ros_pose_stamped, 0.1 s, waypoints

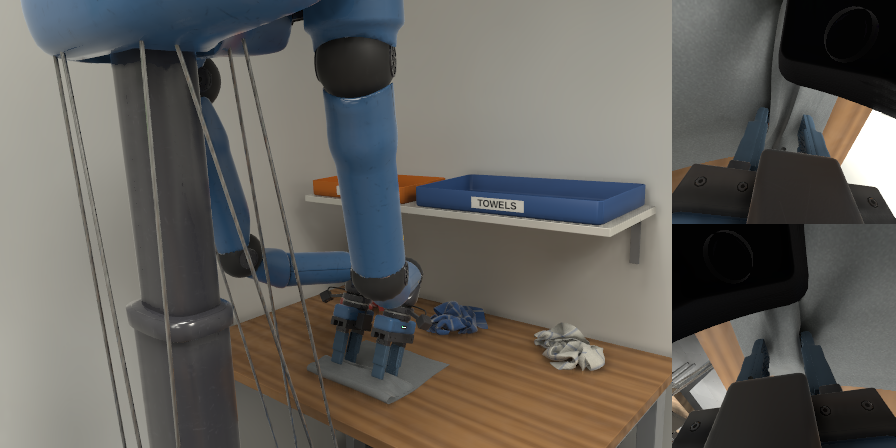R 359 -5 26, -38 0 -93, 93 0 -38, 38. L 358 120 25, -39 0 -92, -92 0 39, 36. Camera -565 -806 623, 69 69 -20, 70 -71 -5
right_pose: {position: {x: 0.3586, y: -0.0051, z: 0.0263}, orientation: {x: -0.694, y: -0.694, z: 0.136, w: 0.136}}
right_gripper: {position: 0.0383}
left_pose: {position: {x: 0.3583, y: 0.1203, z: 0.0252}, orientation: {x: 0.694, y: -0.693, z: -0.139, w: 0.139}}
left_gripper: {position: 0.0362}

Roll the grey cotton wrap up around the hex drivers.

right_pose: {position: {x: 0.3553, y: -0.0050, z: 0.0260}, orientation: {x: -0.695, y: -0.695, z: 0.132, w: 0.132}}
right_gripper: {position: 0.0382}
left_pose: {position: {x: 0.3552, y: 0.1201, z: 0.0248}, orientation: {x: 0.695, y: -0.693, z: -0.136, w: 0.134}}
